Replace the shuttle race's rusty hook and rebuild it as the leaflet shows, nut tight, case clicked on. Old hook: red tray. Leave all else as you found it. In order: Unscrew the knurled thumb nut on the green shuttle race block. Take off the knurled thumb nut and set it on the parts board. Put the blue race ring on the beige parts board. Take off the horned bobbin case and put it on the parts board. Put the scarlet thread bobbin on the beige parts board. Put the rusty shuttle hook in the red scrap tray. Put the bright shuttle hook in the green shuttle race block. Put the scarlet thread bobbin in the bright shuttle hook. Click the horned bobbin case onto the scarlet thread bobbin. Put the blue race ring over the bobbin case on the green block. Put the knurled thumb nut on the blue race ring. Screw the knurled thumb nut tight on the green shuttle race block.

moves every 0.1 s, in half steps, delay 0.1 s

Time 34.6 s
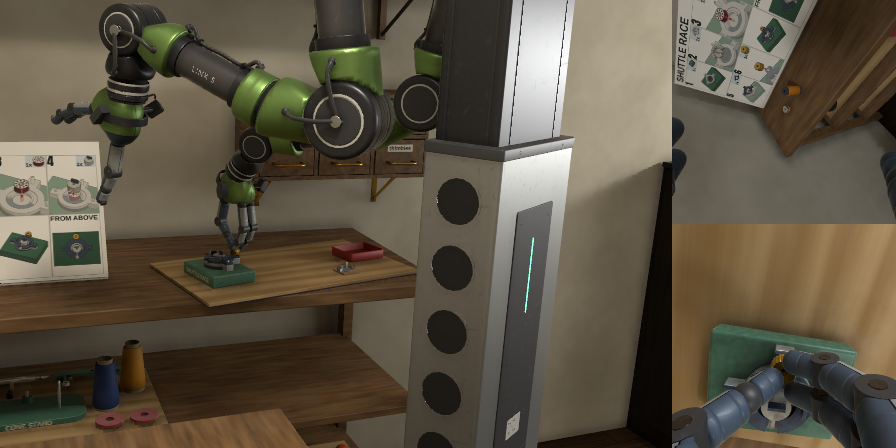C513 R453607652501600500581500441000t500491644i512508646m488507646e544526612 L404550559439564546551576461126t500575645i512426647m488426647e507525513

hold
hold
Rt500509496i500492497m500494497
Rm500493497
Rt500506497i500495497m500496497
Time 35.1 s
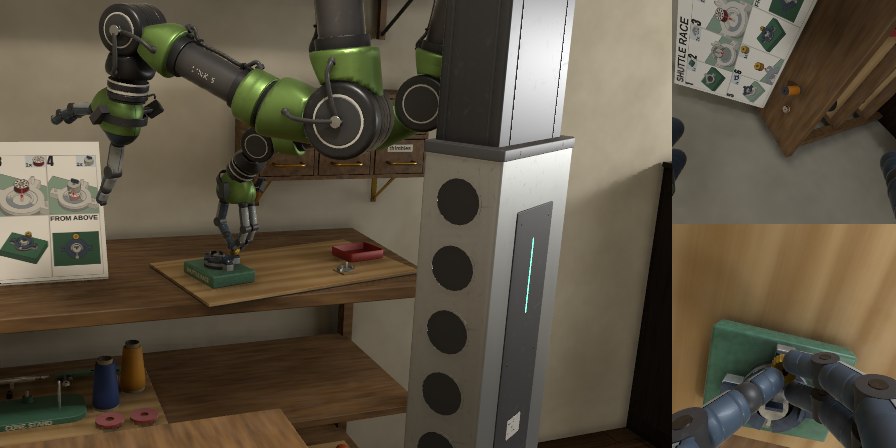C513 R453607652500600500583500444000t500491644i512508646m488507646e544526612 L404550559439564546551576461126t500575645i512426647m488426647e507525513

R502498501500506500500t500499499i500501499m500503499
R503496499500534500500t500494501i500506500m500507500
R503494499500566500500t500493502i500506501m500507501
R501494498500596500500t500492502i500506501m500506501
R500496500502620501500t500496501
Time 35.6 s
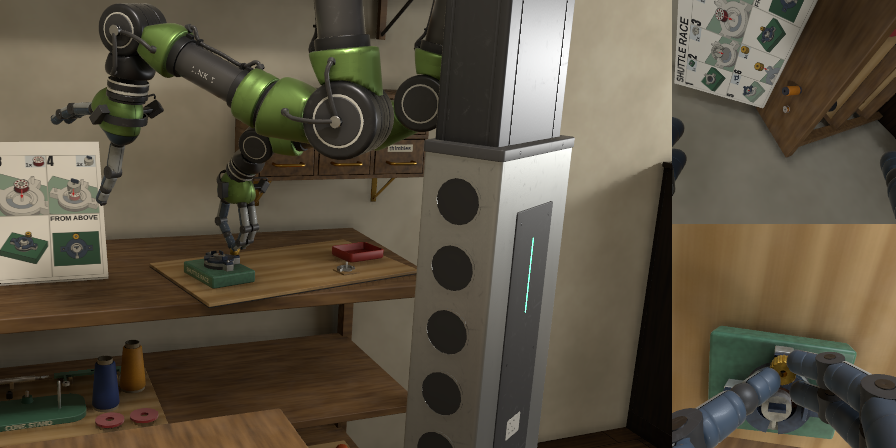C513 R453607652501600500574499433008t500487645i512512646m488512646e543526612 L404550559439564546551576461126t500575645i512426647m488426647e507525513

R498498499502636501500t500499500i500501500m500501500
R497498501502646501500
R497496501503650499500
R499496502503650499500
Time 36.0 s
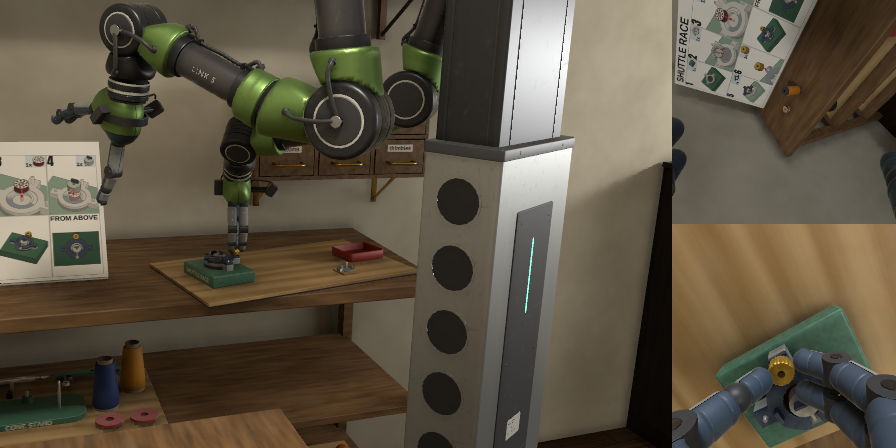C513 R453607652500600499512499401014t500484646i512515647m488515646e534524613 L404550559439564546551576461126t500575645i512426647m488426647e507525513

R501496503501650498500
R502498501501652498500
R503496499499652497500
R503496499499652497500
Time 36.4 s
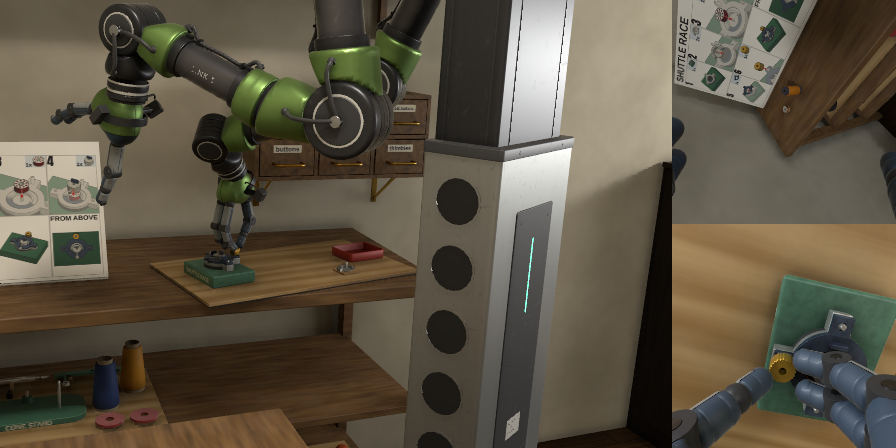C513 R452607653499600500434499425014t500484646i512515647m488515646e519519618 L404550559439564546551576461126t500575645i512426647m488426647e507525513

R503496499497650497500
R504498500496650498500
R504498500496650498500
R504496500498652499500
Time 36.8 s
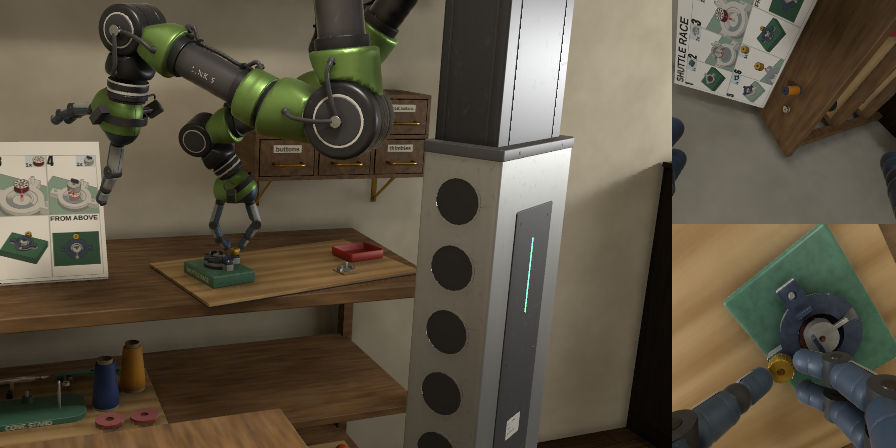C513 R452607653500600501400500500014t500484646i512515647m488515646e507511625 L404550559439564546551576461126t500575645i512426647m488426647e507525513

R503496499497652501500
R503496499497652501500
R503498497497652503500
R503498497497652503500
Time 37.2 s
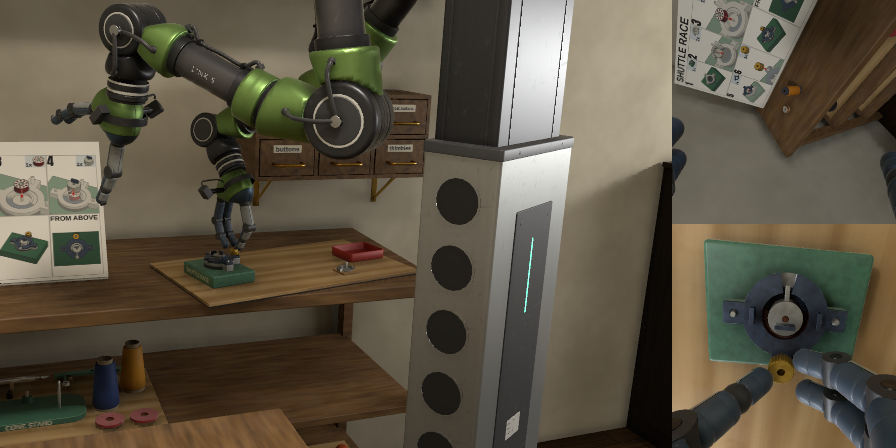C513 R452607653500600501434499575014t500484646i512515647m488515646e510511631 L404550559439564546551576461126t500575645i512426647m488426647e507525513

R503498497497652503500
R501498498497652503500
R502498496498652504500
R501498498499652502500
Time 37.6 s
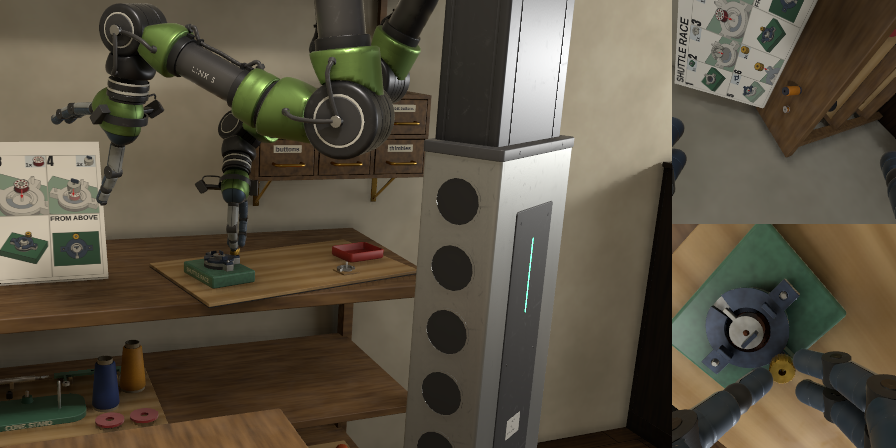C513 R453607653501600500513499599014t500484646i512515647m488515646e523519628 L404550559439564546551576461126t500575645i512426647m488426647e507525513

R502498496501652503500
R501500498500652504500
R499502497502638505500
R499500497501594507500
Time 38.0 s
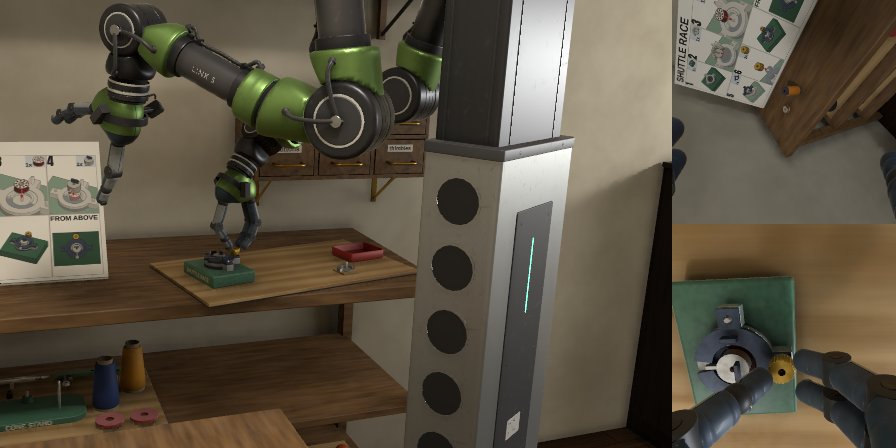C513 R453607653502600500583498556014t500484646i512515647m488515646e537524619 L404550559439564546551576461126t500575645i512426647m488426647e507525513

R498500499502550505500
hold
hold
R500498500
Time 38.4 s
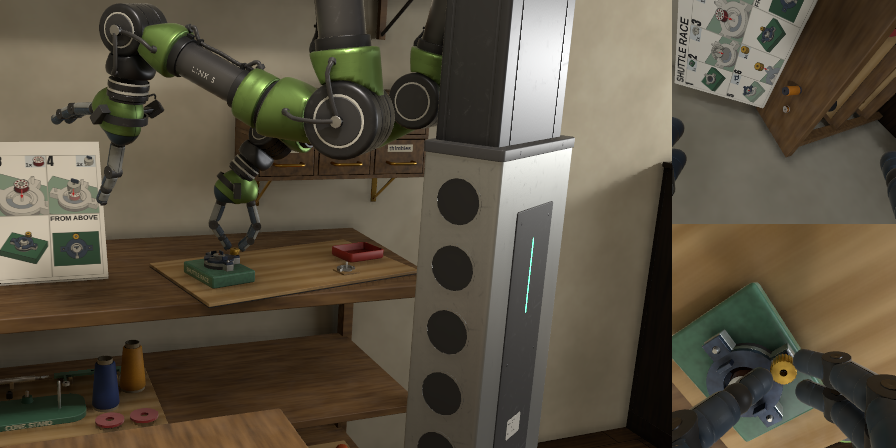C513 R453607652500600500598500517014t500484646i512515647m488515646e542526615 L404550559439564546551576461126t500575645i512426647m488426647e507525513

hold
Rt500502500i500498500m500499500
R503500499500498500500t500505500i500495500m500495500
R503502499500496500500t500505500i500495500
R503502499500494500500t500505500i500495500m500495500
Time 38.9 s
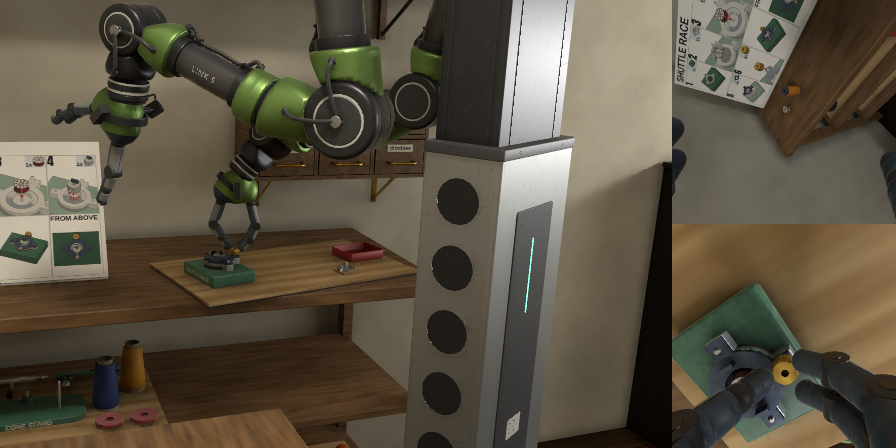C513 R453607652500600500599500517011t500486646i512513647m488514647e542526615 L404550559439564546551576461126t500575645i512426647m488426647e507525513

R503500499500494500500t500501500i500495500m500495500
R503500499500494500500i500495500m500495500
R503500499500492500500i500494500m500495500
R503500499500462500500t500506498i500496498m500497499
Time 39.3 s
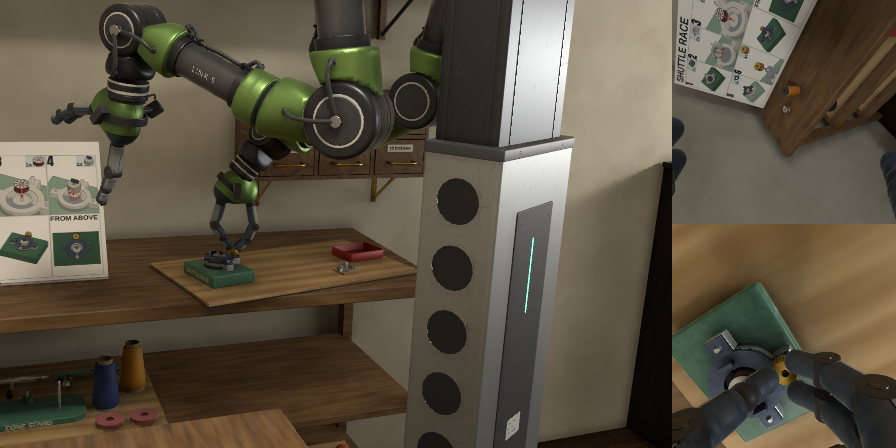C513 R453607652500600500598500520004t500488646i512509647m488508647e542526615 L404550559439564546551576461126t500575645i512426647m488426647e507525513

R503502499501420498500t500512495i500493496m500494496
R500502500500382500500t500516493i500489494m500491495
R500502500500362500500
R500502500497354501500i500489495
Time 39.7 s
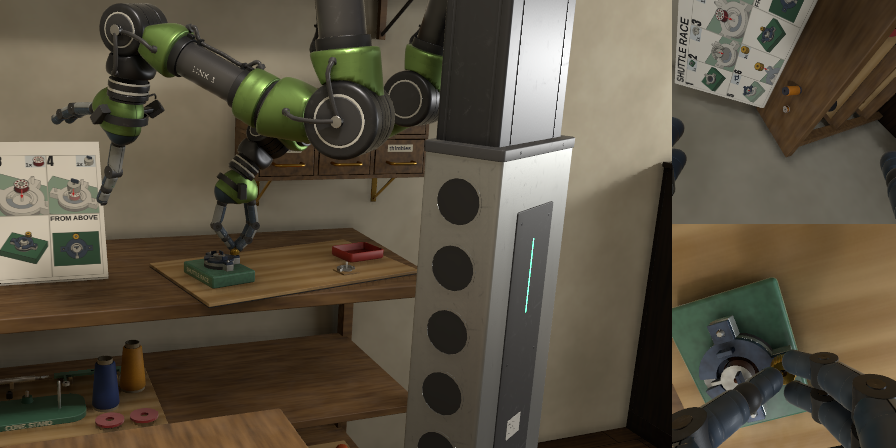C513 R453607652500600501585499552000t500491645i512508647m488507646e538525618 L404550559439564546551577461126t500575645i512426647m488426647e507525513

R500502500498352499500
R500502500498352499500
R500502500498352499500
R501502498498352499500
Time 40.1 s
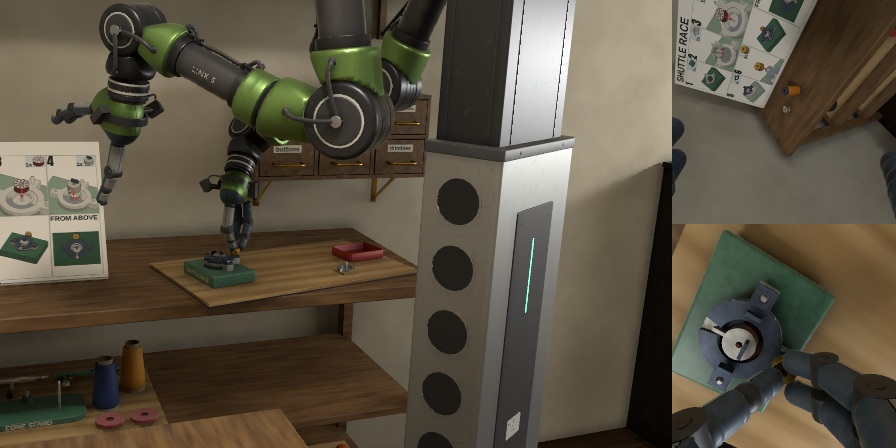C513 R453607653500600501521499598000t500491645i512508647m488507646e525519627 L404550559439564546551577461126t500575645i512426647m488426647e507525513

R501502498498352499500
R501502498498352499500
R501502498500352500500
R501502498501352498500
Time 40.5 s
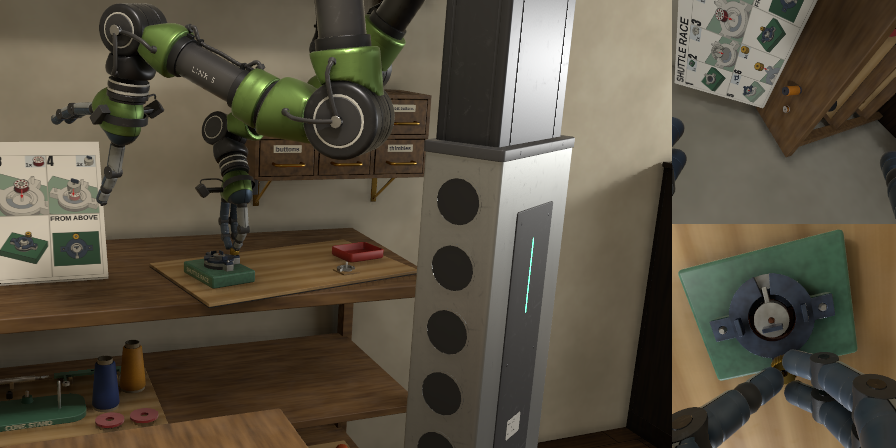C513 R453607653499600500442500582000t500491645i512508647m488507646e511512631 L404550559439564546551577461126t500575645i512426647m488426647e507525513

R501502498501352498500
R501502498501352498500
R501502498500352500500
R503502499500352500500
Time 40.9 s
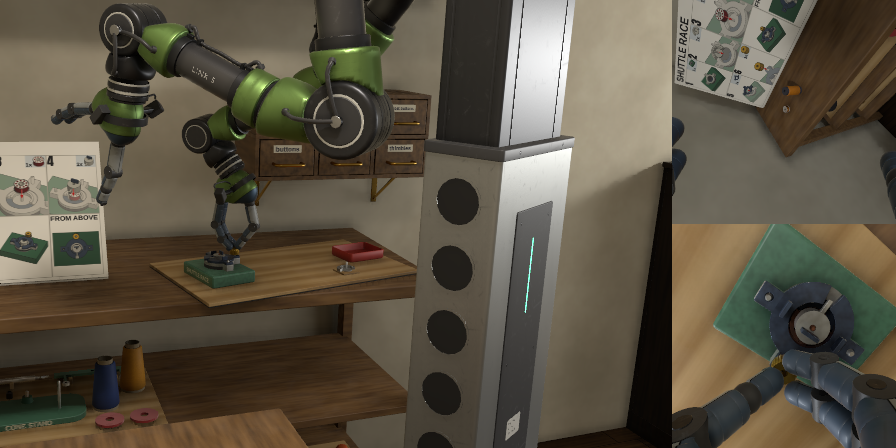C513 R453607653500600500401500513000t500491645i512508647m488507646e506510627 L404550559439564546551576461126t500575645i512426647m488426647e507525513

R503502499502352501500
R503502499503352499500
R503502499502352501500
R503502499502352501500
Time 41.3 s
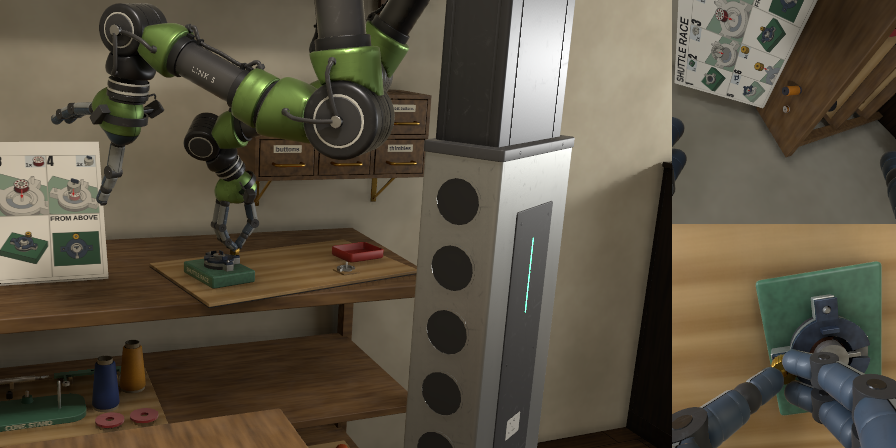C513 R453607653500600499423499436000t500491645i512508647m488507646e515517619 L404550559439564546551576461126t500575645i512426647m488426647e507525513

R503502497502352501500
R503502497502352501500
R503502497502352501500
R503502499501358503500
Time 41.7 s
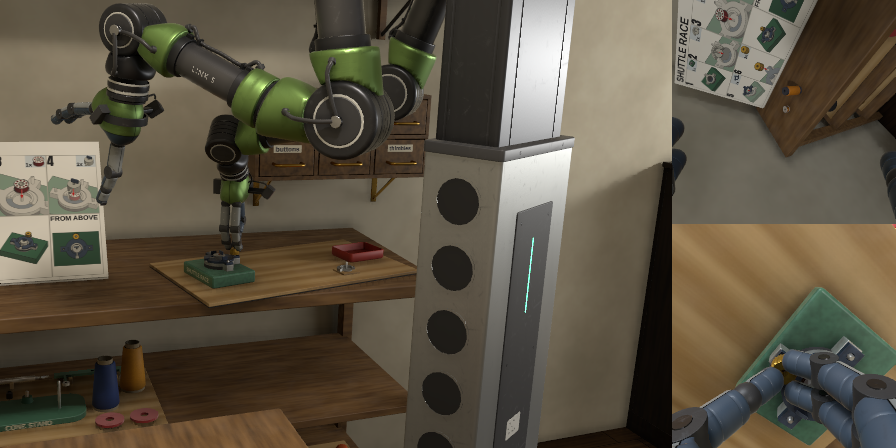C513 R453607652501600499494499400000t500491645i512508647m488507646e530523614 L404550559439564546551576461126t500575645i512426647m488426647e507525513

R503504497501366503500
R503502499500382504500
R503502499502410505500
R503502499503440503500
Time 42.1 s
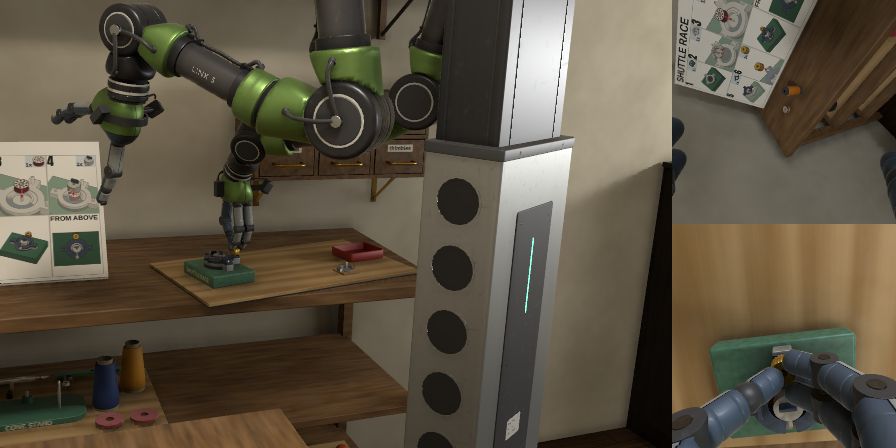C513 R453607652502600499565498424000t500491645i512508647m488507646e541526612 L404550559439564546551577461126t500575645i512426647m488426647e507525513

R502502501501468503500
hold
hold
hold
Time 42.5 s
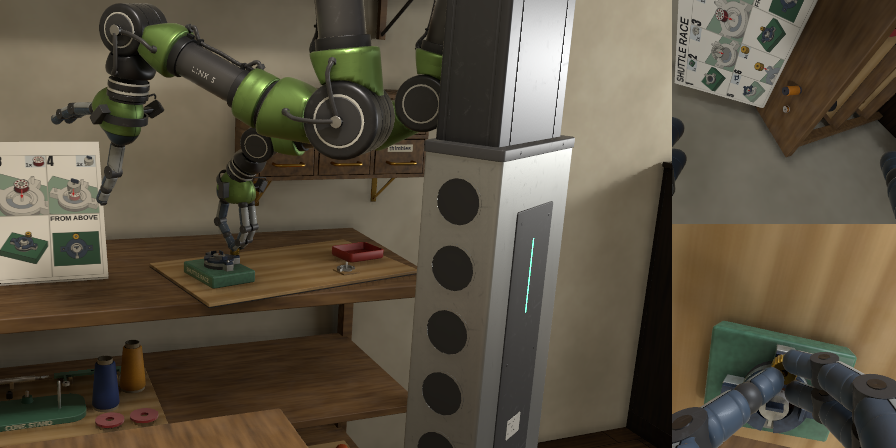C513 R453607653500600500582500443000t500491645i512508647m488507646e544526612 L404550559439564546551577461126t500575645i512426647m488426647e507525513

hold
R503500499
R503498499
hold
R503496499
hold
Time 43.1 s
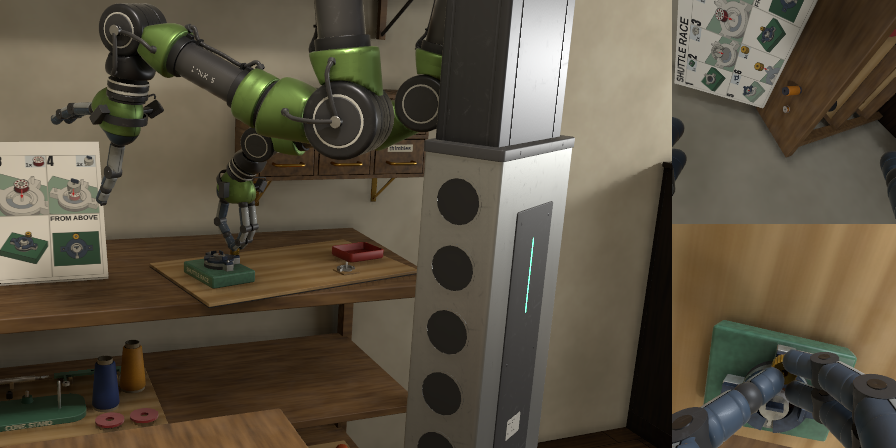C513 R453607653500600500583500444000t500491645i512508647m488507646e544526612 L404550559439564546551576461126t500575645i512426647m488426647e507526513

R501494498
R501492498
R501488498
R503484499
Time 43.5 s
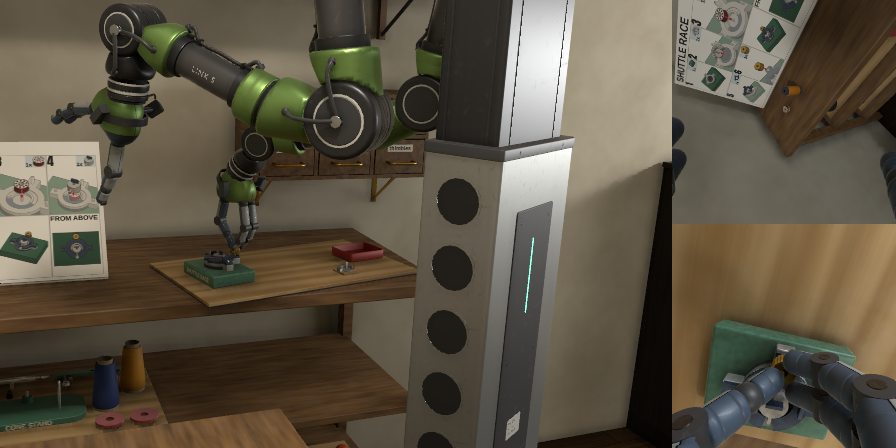C513 R453606652500600500583500444000t500491645i512508647m488507646e544526612 L404550559439564546551576461126t500575645i512426647m488426647e507525513

R503482499
hold
hold
hold
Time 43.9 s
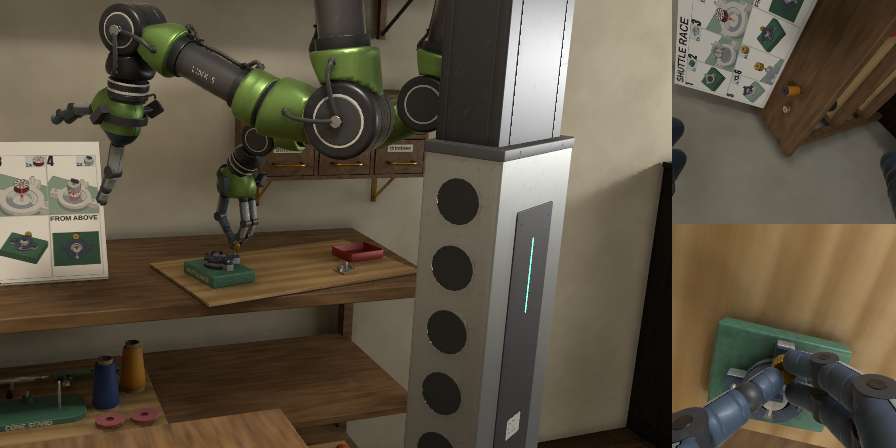C513 R453604652500600500583500444000t500491645i512508647m488507646e545526611 L404550559439564546551576461126t500575645i512426647m488426647e507525513

hold
R516484494500502500500t500509497i500492497m500493497
R534474487500506500500
R565480477500510500500
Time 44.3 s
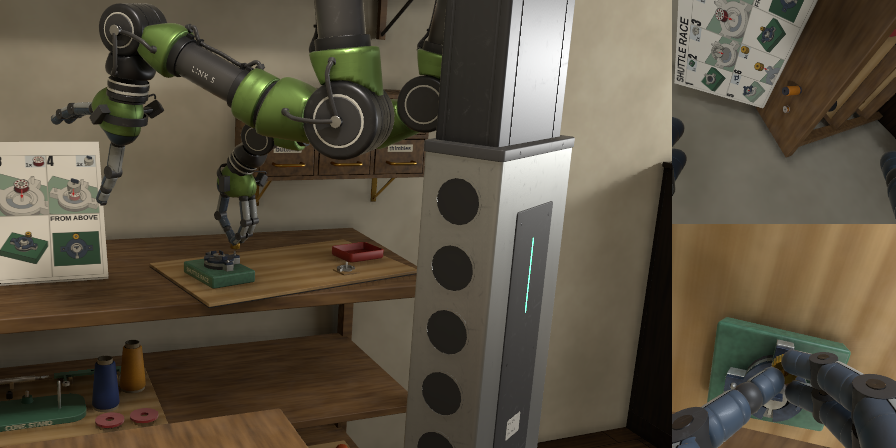C513 R453603652500600500583500444000t500491645i512507647m488507647e546527611 L404550559439564546551576461126t500575645i512426647m488426647e507525513

R589500467500512500500
R600532463500514500500t500509496
R595556464500514500500
R577570471500514500500
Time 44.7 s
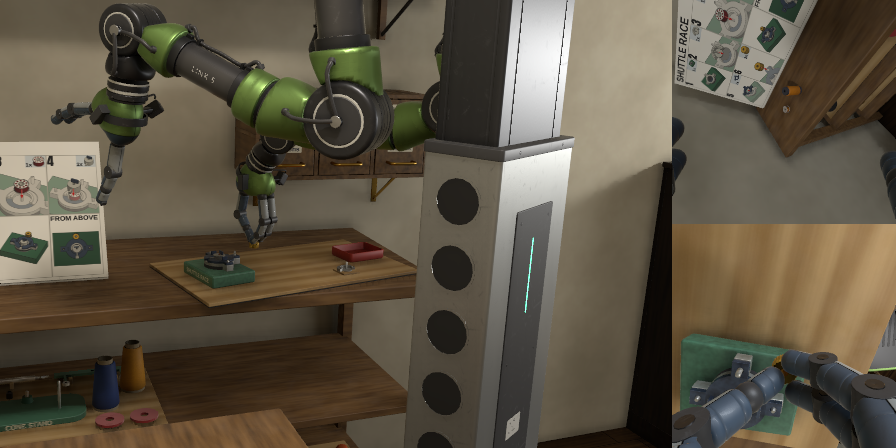C513 R465602648500600500579500439000t500491645i512507647m488507647e558527607 L404550559439564546551577461126t500575645i512426647m488426647e507525513

R555572479500514500500
R533562486500512500500
R518548493500510500500
R508532497
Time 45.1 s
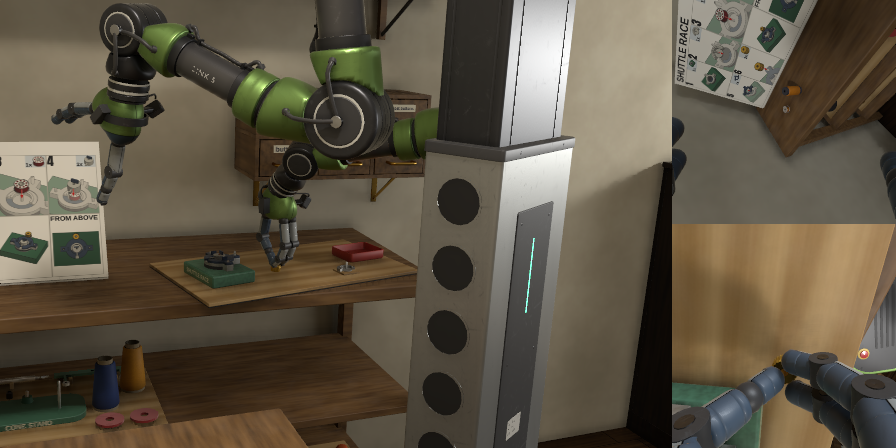C513 R476614644500600500574500433000t500491645i512507647m488507647e564527604 L404550559439564546551576461126t500575645i512426647m488426647e507525513

R504518500
R503508499
hold
hold
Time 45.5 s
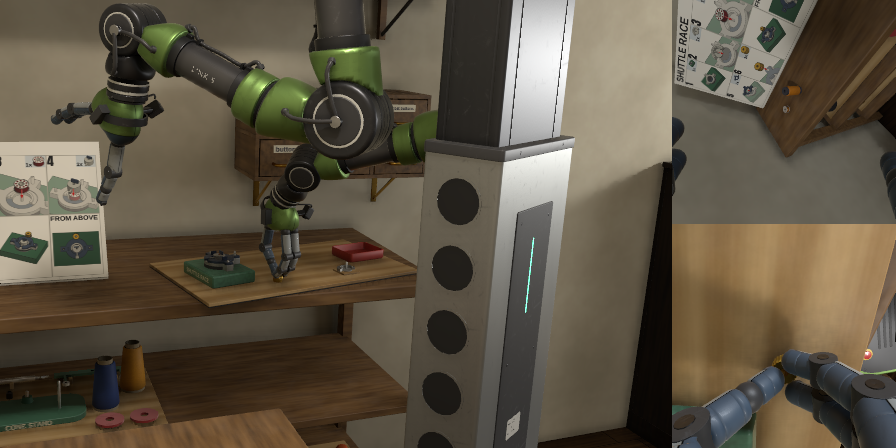C513 R476618644500600500572500431000t500491645i512507647m488507647e563527605 L404550559439564546551576461126t500575645i512426647m488426647e507525513

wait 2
Rt500506497i500495497m500496498
R500498500t500493500i500508500m500508500
R500496500t500478501i500517500m500518501
R500492500t500478501i500522500m500525500
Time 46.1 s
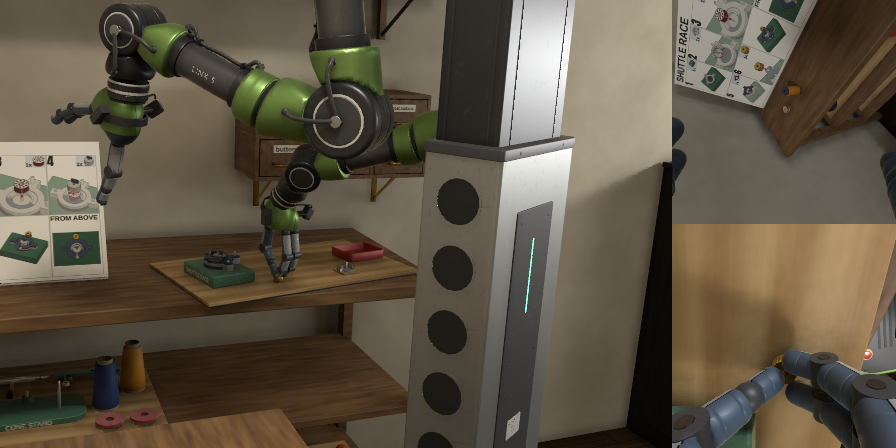C513 R476618644500600500572500431000t500491645i512508647m488508646e563527605 L404550559439564546551576461126t500575645i512426647m488426647e507525513

R503486499t500478500i500522500m500522500
R501478498500504500500
R494462499500518500500
R482448501500538500500t500498500
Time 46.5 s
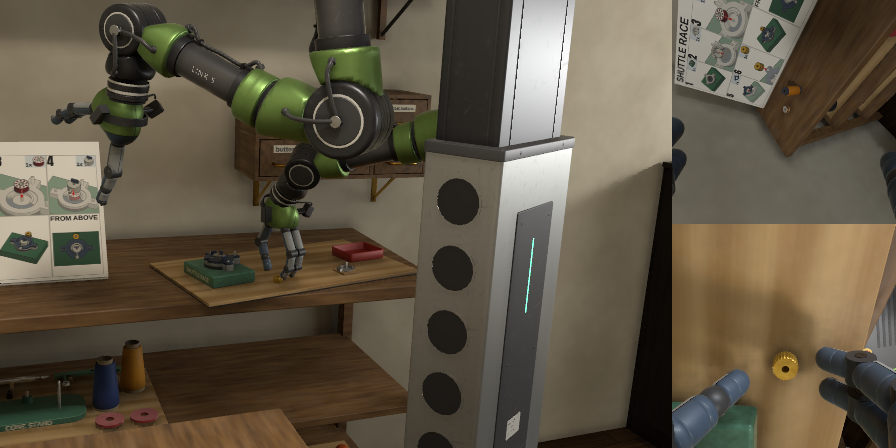C513 R476616644500600500572500431049t500466646i512532647m488533647e564527604 L404550559439564546551576461126t500575645i512426647m488426647e507525513

R459430504500556500500
R434424506500570500500
R406430510500578500500
R392450511501582498500
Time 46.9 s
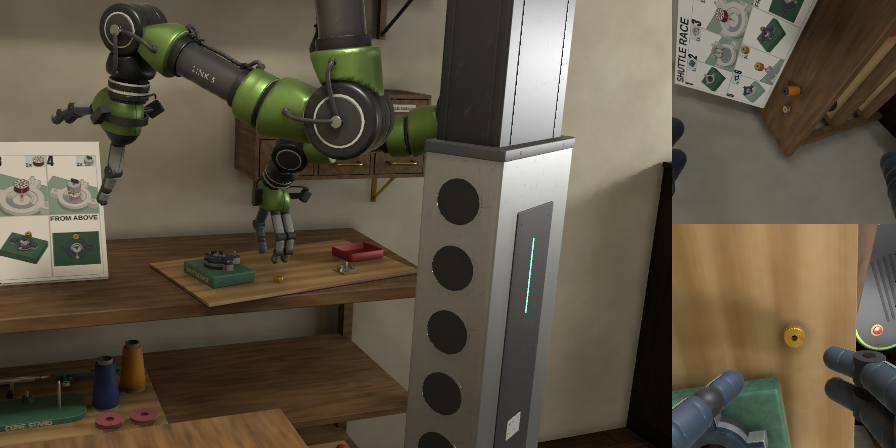C513 R471607644500600500552500414054t500464646i512535647m488535647e560527606 L404550559439564546551577461126t500575645i512426647m488426647e507525513

R388478511501582498500
R397500511501580498500
R417518509500572500500
R441526504500560500500
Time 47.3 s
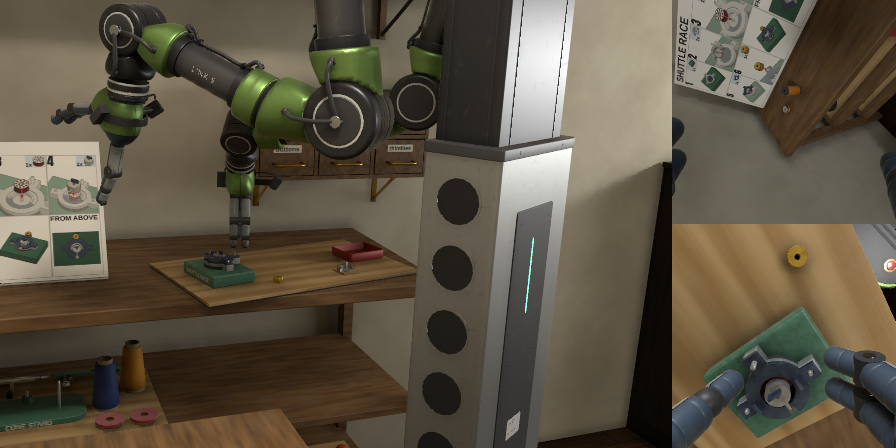C513 R453602646500600500508500400054t500464646i512535647m488535647e537525611 L404550559439564546551576461126t500575645i512426647m488426647e507525513

R468520503502540501500
R487510501
hold
hold
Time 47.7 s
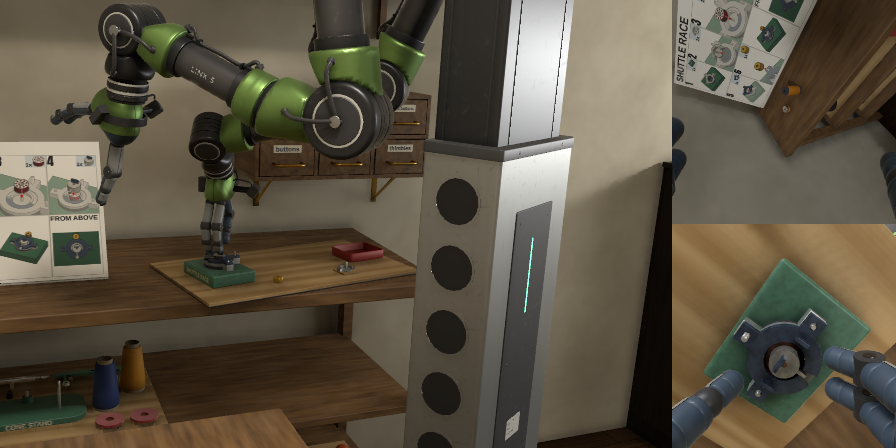C513 R445605647500600500481500402054t500464646i512535647m488535647e522521614 L404550559439564546551576461126t500575645i512426647m488426647e507525513

hold
hold
R502516501498498499500
R502530501
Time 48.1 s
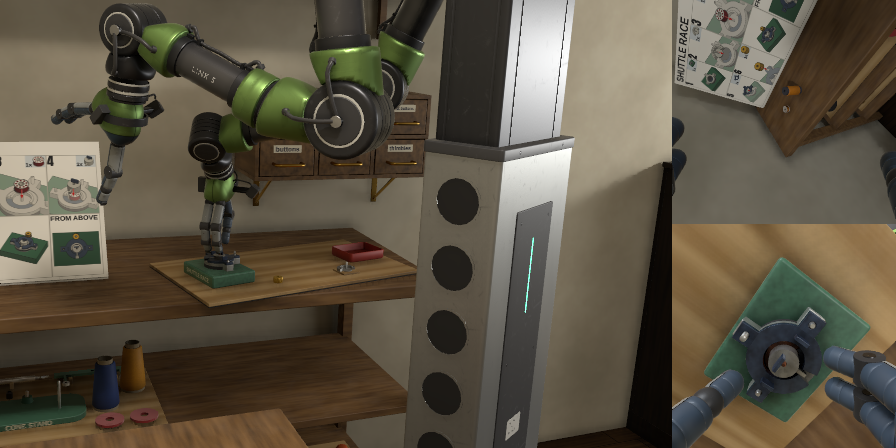C513 R445605647500600500480500402054t500464646i512535647m488535647e522520614 L404550559439564546551577461126t500575645i512426647m488426647e507525513

R502532501
R502522501
R502512501
hold
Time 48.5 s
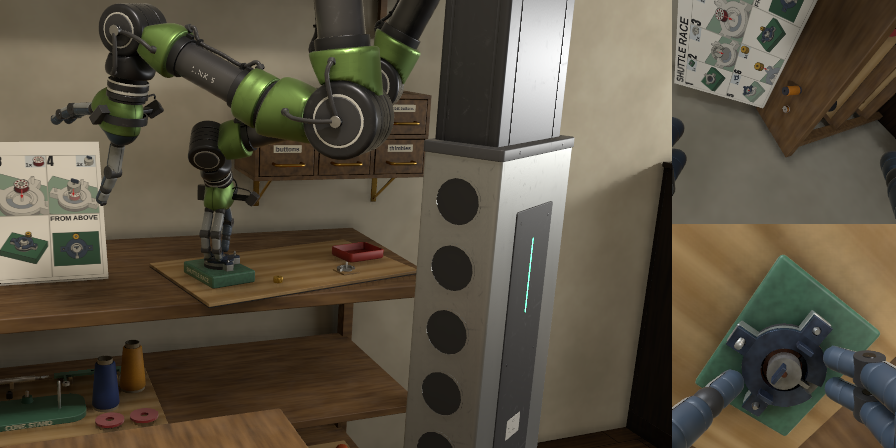C513 R445610647500600500481500402054t500464646i512535647m488535647e519519614 L404550559439564546551576461126t500575645i512426647m488426647e507525513

R503500499
hold
hold
Rt500508500i500491500m500492500
Rt500512500i500488500m500488500
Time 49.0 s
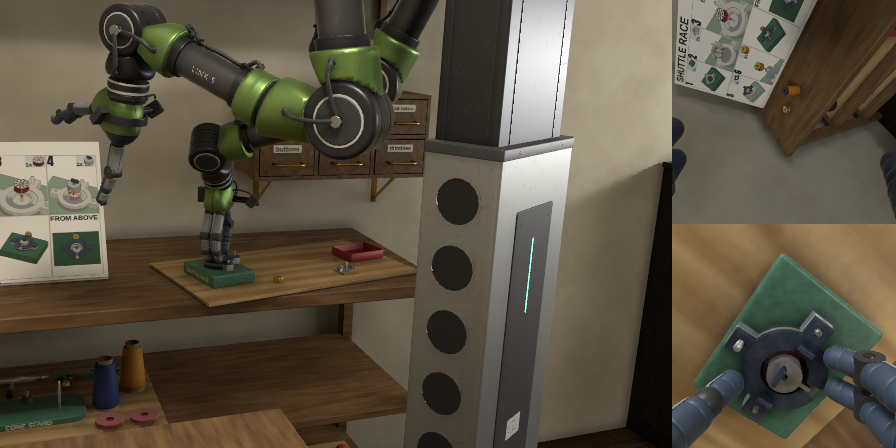C513 R445611647500600500481500402053t500464646i512535647m488535647e519519614 L404550559439564546551576461126t500575645i512426647m488426647e507525513

Rt500512500i500488500m500488500
Rt500506499i500495499m500495499
Rt500506498i500494498m500495498
Rt500507497
Rt500508497i500493498m500494498
